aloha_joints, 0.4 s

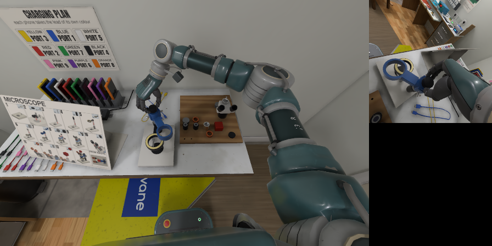R joints 83 18 -85 74 116 -75 -65, 523 82 204, 1 -1 -100, -45 89 -1, 29, tips 14 23 124, 24 67 125, 6 68 125, -10 40 66, -22 39 60. Torso joints 687. Base. Head -6 55. Camera 121 -14 640, 58 -6 -81, -10 -99 0
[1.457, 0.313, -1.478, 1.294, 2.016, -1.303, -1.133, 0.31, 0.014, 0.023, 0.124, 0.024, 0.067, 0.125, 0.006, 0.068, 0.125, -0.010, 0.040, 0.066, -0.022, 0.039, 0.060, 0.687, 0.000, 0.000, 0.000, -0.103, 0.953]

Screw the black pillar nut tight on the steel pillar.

[1.582, 0.474, -1.672, 1.648, 1.681, -0.844, -0.185, 0.10, 0.017, 0.044, 0.119, 0.022, 0.056, 0.122, 0.006, 0.060, 0.122, -0.010, 0.040, 0.061, -0.020, 0.039, 0.055, 0.686, 0.000, 0.000, 0.000, -0.103, 0.953]
